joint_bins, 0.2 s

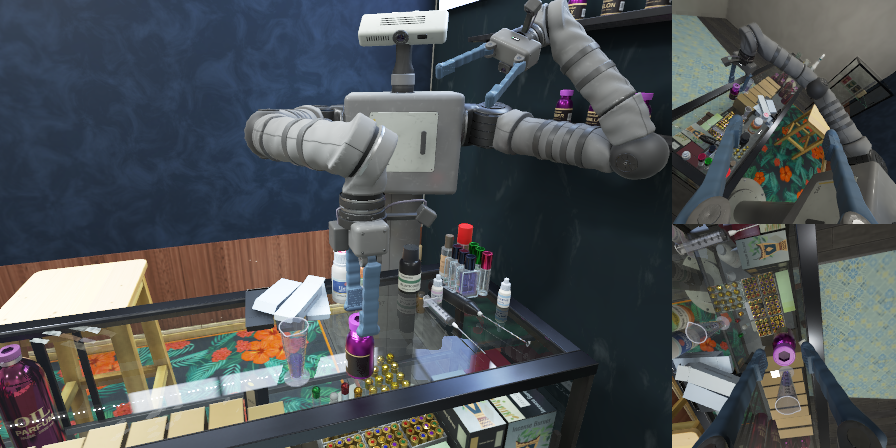R joints 95 12 -92 53 -123 113 75, 674 -91 1009, 0 0 -100, 94 34 0, 54. L joints 78 38 -6 141 -115 119 26, 313 107 1331, 43 -77 -48, -68 -62 39, 124. Camera 1200 -75 1355, -93 -9 -35, -9 100 -2

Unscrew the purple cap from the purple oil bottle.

127 129 128 130 128 127 129 111 128 128 128 128 128 128 128 255
